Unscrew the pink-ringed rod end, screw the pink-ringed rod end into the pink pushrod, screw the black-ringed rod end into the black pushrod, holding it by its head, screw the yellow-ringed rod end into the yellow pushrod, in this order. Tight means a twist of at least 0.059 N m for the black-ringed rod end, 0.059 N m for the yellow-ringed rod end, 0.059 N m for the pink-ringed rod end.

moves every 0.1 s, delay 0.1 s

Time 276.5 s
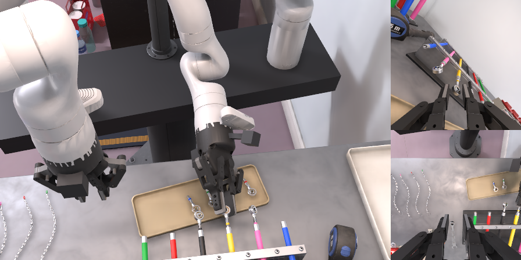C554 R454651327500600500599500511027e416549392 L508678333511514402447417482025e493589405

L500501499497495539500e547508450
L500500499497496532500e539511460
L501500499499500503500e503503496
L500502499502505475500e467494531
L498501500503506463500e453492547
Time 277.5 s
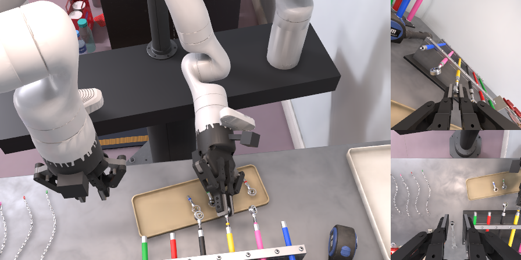C554 R454651327500600501599500511027e416549392 L509679332510514401421441484009e476594424

L500500502503504466500e469523545
L500500502503504467500e480518531
L500500502503504468500e486514522
L500500502503504468500
L500500502503505468500
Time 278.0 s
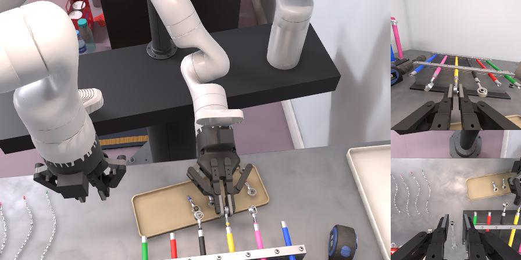C554 R454651327500600501599500511027e416549392 L509679332511514402401500489009e465603440

L500500502503505468500
L500500502502505467500
L499500502502505466500
L499500502503505465500
L499500502503505464500
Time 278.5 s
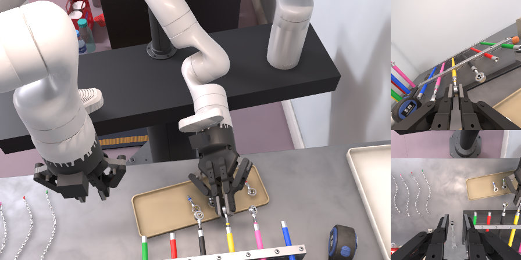C554 R454651327500600500599500511027e416549392 L509678332511514402419558499009e459612449

L499500502503505464500
L499500501503505463500
L499500501504505461500
L499500501504505464516
L499500502503505471500
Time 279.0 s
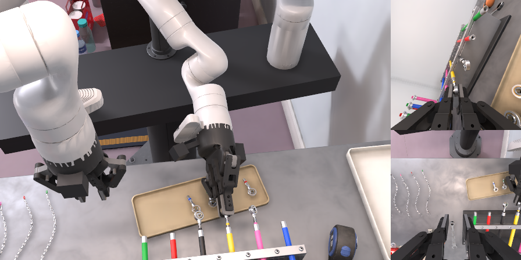C554 R454651327500600500599500511027e416549392 L509678332512514402475596511009e454626460

L499500502502503481500e498507505
L499500501501502490500e500499500
L499500501500501497500e500498500
hold
hold
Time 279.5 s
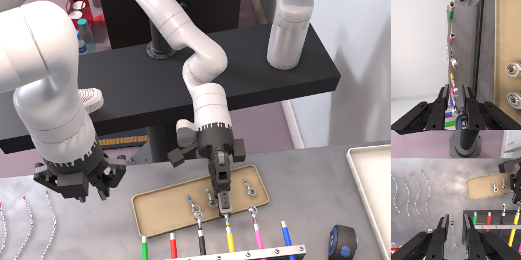C554 R454651327500600500599500511027e416549392 L509678332511514402499599514025e454628461

hold
hold
L500500500499497517500e504482489
L500500500497495533500e508468479
L500500499496495537500
L500500500497495536500
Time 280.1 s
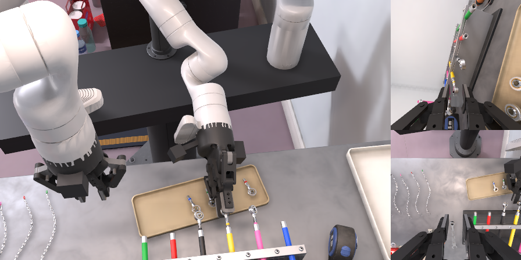C554 R454651327500600500599500511027e416549392 L508678332511514402460591508025e457618454

L500500500497495535500
L500500500497495534500
L501501499497496533500
L500500499497496532500
L500500500497495532500
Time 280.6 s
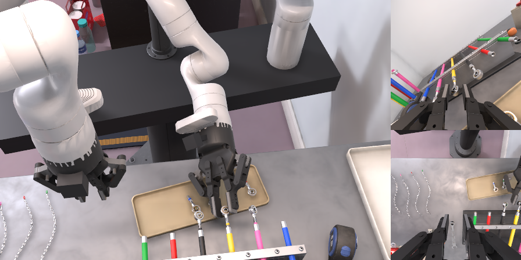C554 R454651327500600500599500511027e416549392 L509678332511514402412548497025e463606443

L499500500497496532500
L501500499498496531500
L501500500498496530500
L500500500497496530500
L500501500497496530500
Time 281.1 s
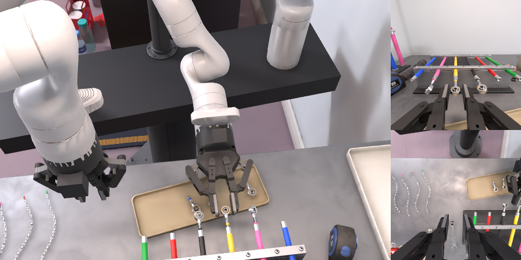C554 R454651327500600500599500511027e416549392 L509678333511514402401489488025e469598434

L500500499498496529500e515488479
L500500500498496529500e523484470
L500500499497495533500e532482457
L500501499497495537500e539485450
L500500499496495539500e543489448
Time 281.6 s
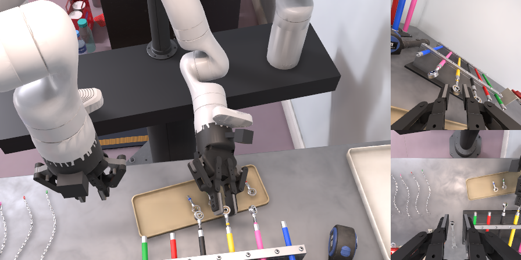C554 R454651327500600500599500511027e416549392 L508679332511514402429432482025e484590415

L500500499496495539500e544496449
L500500499496495539484e546501450
L501500499497495539500e548508451
L500501499497496533500e540511460
L500501499499500503500e503503496
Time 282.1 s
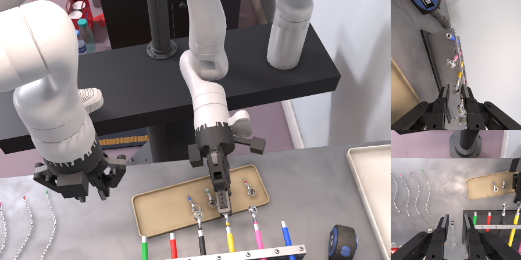C554 R454651327500600500599500511027e416549392 L509678333511514402493401485015e508591391

L500502499502505474500e467494531
L500501500503506463497e453493547
L500501500504505461500e452497551
L500501500504505461500e453503553
L500501500504505461500e454511554
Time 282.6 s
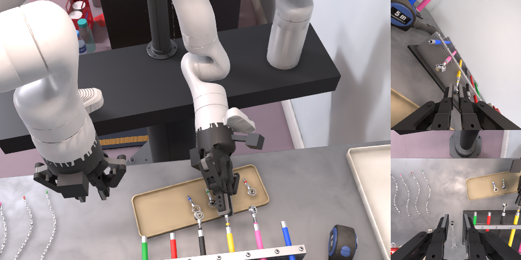C554 R454651327500600500599500511027e416549392 L509678332510514402436425483009e486590413

L500501500504505460500e455519556
L500501500503505463500e459525554
L500501500503505466500e469524543
L500501500503504467500e480518529
L500501500503504468500e486515520
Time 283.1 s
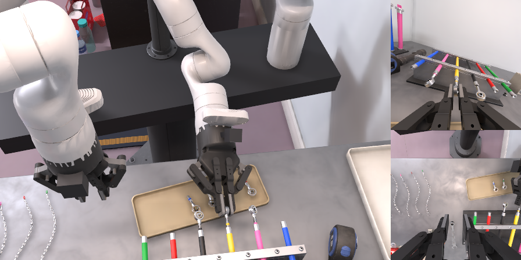C554 R454651327500600501599500511027e416549392 L509678332511514402402483487009e467600437

L500501500503504469500
L500501500503505469500
L500501500503505469500
L500501500502504468500
L500501500502504468500
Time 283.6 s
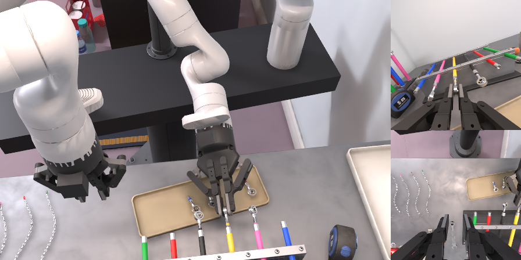C554 R454651327500600500599500511027e416549392 L509678332511514402410543496009e461608446

L500501500503505467500
L500501500504505465500
L500501500504505465500
L500501500503505464500
L500501500503506463500
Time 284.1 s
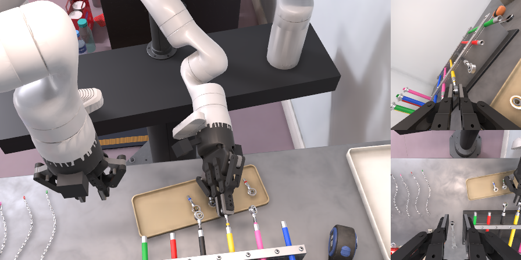C554 R454651327500600500599500511027e416549392 L509678332511514402456590508009e456621457

L500501500503505466516
L500501500503504473500e496518511
L500501500502503482500e499504502
L500501500501501492500e501497498
L500500500500500498500
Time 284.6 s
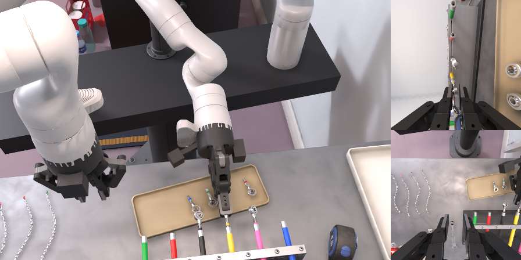C554 R454651327500600500599500511027e416549392 L509679332511514402499599514023e454628461

hold
hold
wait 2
L500500500499498517500e505480487
L500500500497495534500e509466477
L501499499496494538500e510468477
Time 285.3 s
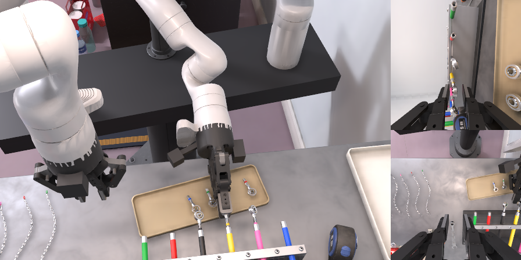C554 R454651327500600500599500511027e416549392 L509678332511514402481598512025e456620456

L499499500497495536500e510474479
L500500500497496535500
L501500500497495534500
L501500499497495533500
L499500499497496532500
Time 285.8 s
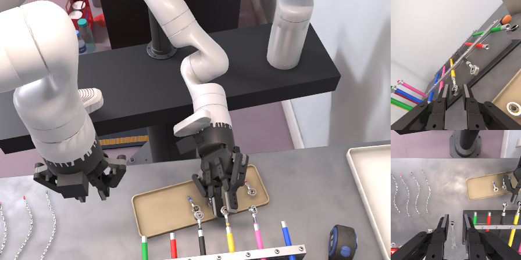C554 R454651327500600500599500511027e416549392 L509678332511514402423563500025e462607445

L500500500497496532500
L500500500497496531500
L501501500498496530500
L500500499498496531500
L500500499497495531500
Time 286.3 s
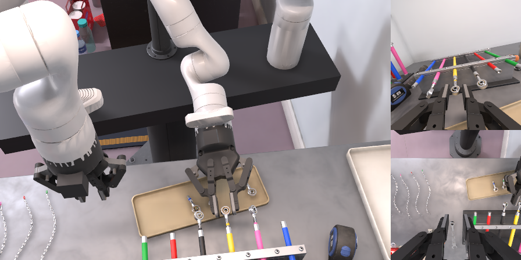C554 R454651327500600500599500511027e416549392 L509678332510515402401507491025e468599435

L500500500497496530500
L500501500498496529500e514489479
L501501500498496529500e523484469
L499500499497496533500e532483458
L500500499497495537500e539485450
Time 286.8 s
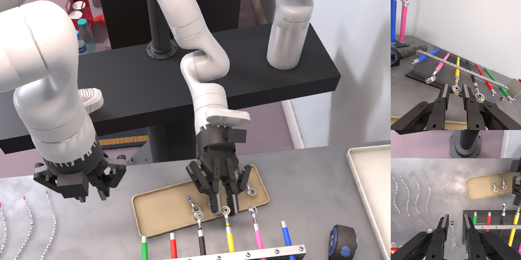C554 R454651327500600500599500510027e416549392 L509679333510515402415450484025e479592421

L500500499496495539500e543489448
L500500499496495539500e544496449
L500500499497495538484e546502451
L500500499497495539500e548508451
L500500499497496532500e539512460
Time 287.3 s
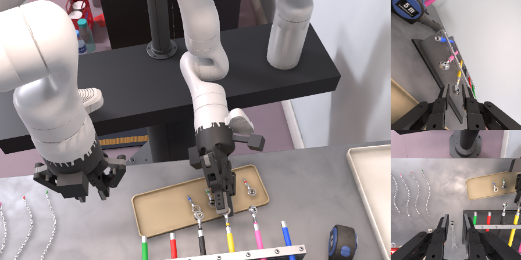C554 R454651327500600500599500511027e416549392 L508678333511515402474405483025e504590394

L501501499499500504500e503503495
L500502499502504475500e467494530
L499501500503505463500e453492547
L500501501504505461500e452496552
L500501501504505460500e453503554
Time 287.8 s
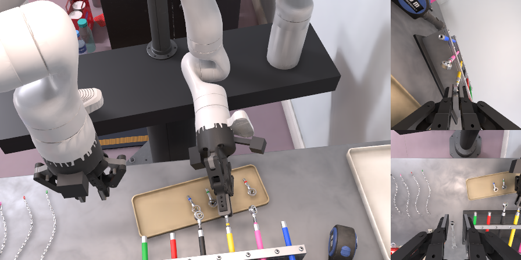C554 R454651327500600500599500511027e416549392 L509678332510514401455412483009e491589407

L500501501504505460500e454510556
L500501501504505461500e455517558
L500500502504505463500e459523556
L500500502503504466500e469522544
L500500502503504467500e480518530
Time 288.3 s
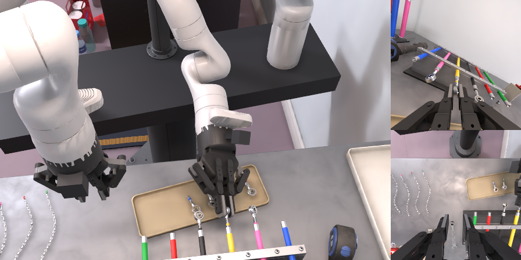C554 R454651327500600501599500511027e416549392 L509678332510515402408465485009e469598433

L500500502503504467500
L500500502503504468500
L500500502503505468500
L500500502503505468500
L500500502503505467500
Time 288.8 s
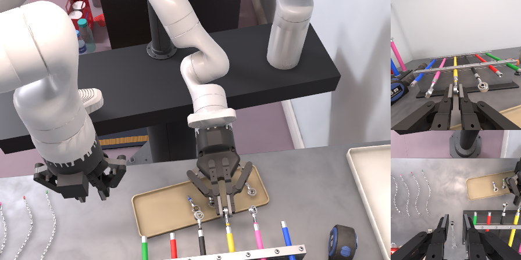C554 R454651327500600501599500511027e416549392 L509678332511515402403524493009e463606443

L499500502503505466500
L499500502503505465500
L499500502503505464500
L499500502503505464500
L499500502503506463500
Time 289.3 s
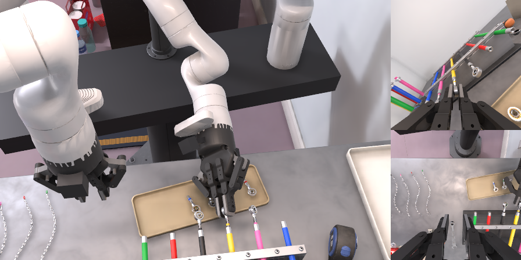C554 R454651327500600500599500511027e416549392 L509678332511514402437578504009e457617453

L499500502503506461500
L499500502503505463516
L499500502503504471500
L499500502502503481500
L499500502501502490500
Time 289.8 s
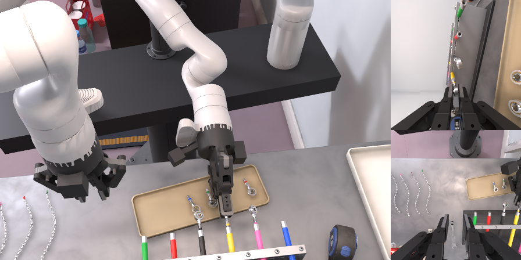C554 R454651327500600500599500511027e416549392 L509678332511514402494599513010e454629462

Le500500500
hold
hold
hold
hold
L500500500498498517500e504482489
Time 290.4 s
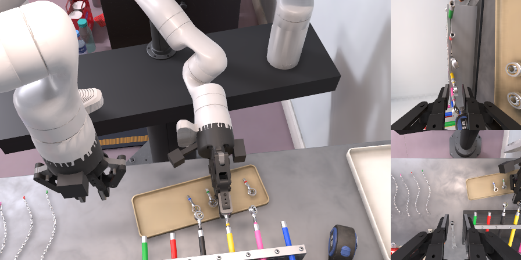C554 R454651327500600500599500511027e416549392 L509678332511514402499599514025e454629462

L500500500497495533500e508468479
L500500499497494537500
L499500499497495536500
L501500500497495535500
L501500500497495534500
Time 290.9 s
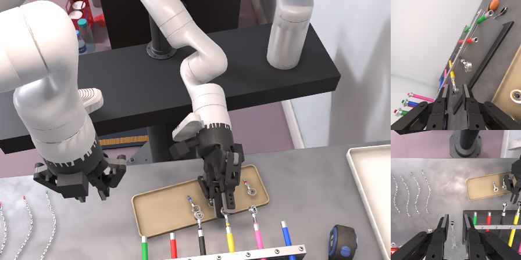C554 R454651327500600500599500511027e416549392 L509678332511514402442582505025e459613451

L500500500497496533500
L500500499497496532500
L500500499497495532500
L499500499497496532500
L500500500497496531500
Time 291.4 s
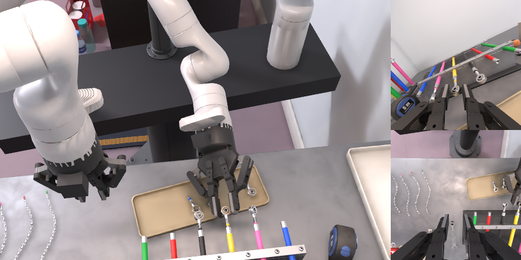C554 R454651327500600500599500511027e416549392 L508678332511514402405530494025e465603440

L501500500497496530500
L499500500497496530500
L501501500498496530500
L500500500498496530500e520483472
L501500499498495530500e529480461
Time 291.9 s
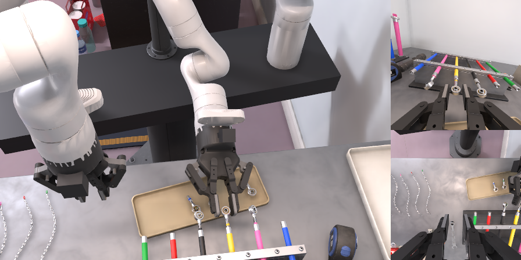C554 R454651327500600500599500511027e416549392 L509678332510514402405472486025e473595429

L500500499497495534500e535482454
L500500499496495538500e540486449
L500500499496495539500e544491448
L500500499497495539500e545497449
L500500499496495539484e546503451
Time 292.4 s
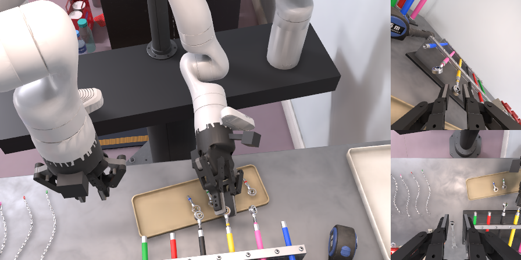C554 R454651327500600500599500511027e416549392 L509678332511514402448417482025e495589403

L500500499496495539500e547511451
L500501499497497530500e537512463
L500501498500501500500e499501499
L500502499503504473500e465492533
L499500501503505463500e452492548
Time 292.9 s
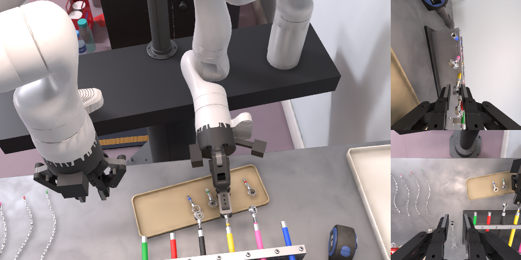C554 R454651327500600500599500511027e416549392 L508678332510514401481403484009e502590396

L500501501504505461497e451497552
L500501501504505460500e453502554
L500501501504505460500e454510555
L500501501504505461500e455517557
L500500501503505464500e459523554
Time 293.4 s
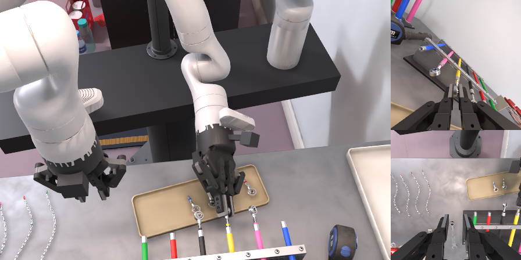C554 R454651327500600501599500511027e416549392 L509678332510514402420443484009e476593424

L500500501503504467500e470522542
L500500501503504468500e481516528
L500500501503504468500
L500500501502504469500
L500500501502504469500
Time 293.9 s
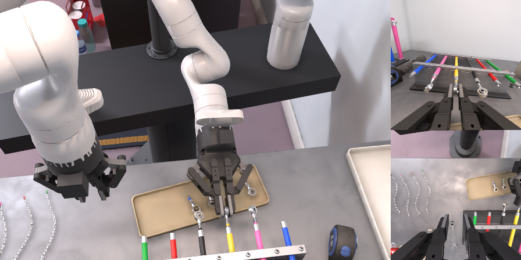C554 R454651327500600501599500511027e416549392 L509678332511515402401501489009e465602439

L500500501503505468500
L500500501503505467500
L500500501503505467500
L500500501503505466500
L500500501503505465500
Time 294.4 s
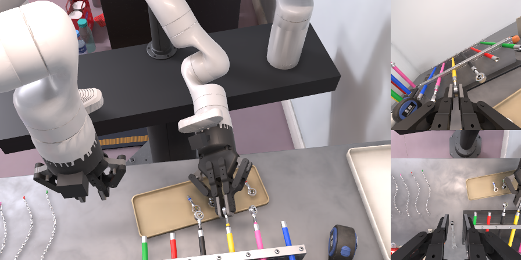C554 R454651327500600500599500511027e416549392 L509678332511515402419559500009e460611448

L499500501503505465500
L499500501503505464500
L499500501503505462500
L499500501503505464516
L499500501503505472500
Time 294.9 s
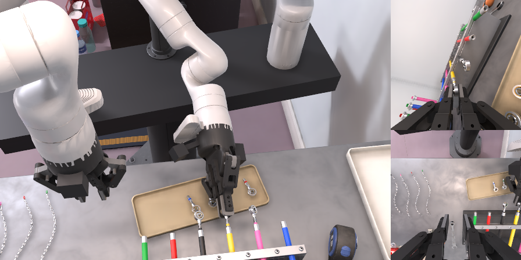C554 R454651327500600500599500511027e416549392 L509678332512514402476596511009e454625459

L499500501502503481500
Le499504503
L500500500500501498500
L501500500
hold
